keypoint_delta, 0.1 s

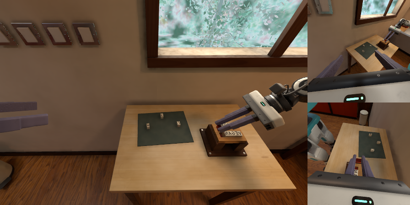R 264 405 283, -71 71 1, 1 0 100, 21. L -306 239 211, 63 50 59, 77 -28 -58, 128. Base. Camera 1348, 0 70 72, 100 0 0

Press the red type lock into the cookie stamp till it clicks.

R519519496500500505499500487 L500500500500500500500500500
